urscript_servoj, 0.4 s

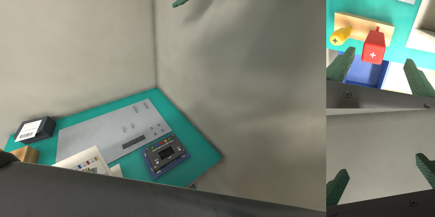R joints 161 2 -137 66 -27 19 -95, 632 54 1460, 76 56 -33, -17 -33 -93, 110. L joints 93 129 -69 119 -78 98 -60, 141 602 1122, 0 0 -100, -79 -61 0, 81. Torso joints 493. Base. Camera 127 12 1418, 69 9 -71, 14 -99 0
servoj([2.8076, 0.0315, -2.3889, 1.1549, -0.4650, 0.3350, -1.6652]) # right
rq_move(0) # right
servoj([1.6196, 2.2484, -1.1961, 2.0693, -1.3605, 1.7101, -1.0512]) # left
rq_move(68) # left
set_torso([0.493])
set_base([0.000, 0.000, 0.0000])

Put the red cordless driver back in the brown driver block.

servoj([2.8063, 0.0300, -2.3886, 1.1524, -0.4649, 0.3358, -1.6654]) # right
servoj([1.6037, 2.3478, -1.0722, 2.2805, -1.2321, 1.7371, -0.9125]) # left
rq_move(23) # left
set_base([0.000, 0.000, 0.0002])
